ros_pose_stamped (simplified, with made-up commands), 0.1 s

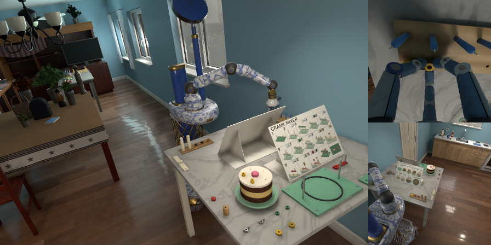R 417 490 37, 0 1 -100, 94 -34 0, 13, tips 0 -14 146, 12 7 146, -12 7 146. Base. Camera 1737 -766 876, -85 33 -41, 42 89 -16
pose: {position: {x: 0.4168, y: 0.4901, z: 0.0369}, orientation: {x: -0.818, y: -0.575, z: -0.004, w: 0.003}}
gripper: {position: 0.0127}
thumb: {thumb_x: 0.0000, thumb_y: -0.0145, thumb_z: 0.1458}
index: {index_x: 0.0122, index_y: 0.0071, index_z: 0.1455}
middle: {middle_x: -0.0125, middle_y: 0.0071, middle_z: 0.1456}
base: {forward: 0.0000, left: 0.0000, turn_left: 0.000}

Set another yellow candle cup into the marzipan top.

pose: {position: {x: 0.4171, y: 0.4845, z: 0.0535}, orientation: {x: -0.819, y: -0.574, z: -0.004, w: 0.003}}
gripper: {position: 0.0000}
thumb: {thumb_x: 0.0000, thumb_y: -0.0070, thumb_z: 0.1420}
index: {index_x: 0.0032, index_y: 0.0021, index_z: 0.1405}
middle: {middle_x: -0.0033, middle_y: 0.0018, middle_z: 0.1406}
base: {forward: 0.0000, left: 0.0002, turn_left: 0.000}
